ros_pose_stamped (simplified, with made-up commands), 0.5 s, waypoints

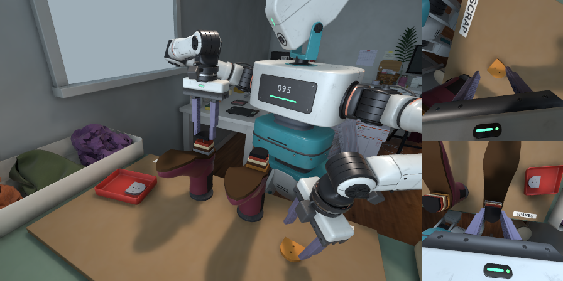R 395 -102 247, 0 0 -100, 35 -94 0, 45. L 368 235 74, -17 -26 -95, 46 83 -31, 76. Base. Camera 790 378 522, -60 -68 -43, -76 65 3
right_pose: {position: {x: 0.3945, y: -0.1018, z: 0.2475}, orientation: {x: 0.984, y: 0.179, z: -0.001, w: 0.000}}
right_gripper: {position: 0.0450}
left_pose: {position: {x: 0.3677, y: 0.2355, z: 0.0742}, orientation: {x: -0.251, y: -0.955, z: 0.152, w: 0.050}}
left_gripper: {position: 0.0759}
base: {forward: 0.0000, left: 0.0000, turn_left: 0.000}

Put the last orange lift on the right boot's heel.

right_pose: {position: {x: 0.3945, y: -0.1020, z: 0.2467}, orientation: {x: 0.984, y: 0.179, z: -0.001, w: 0.000}}
right_gripper: {position: 0.0297}
left_pose: {position: {x: 0.3674, y: 0.2335, z: 0.0640}, orientation: {x: 0.016, y: -0.999, z: 0.031, w: 0.021}}
base: {forward: -0.0002, left: 0.0000, turn_left: 0.000}
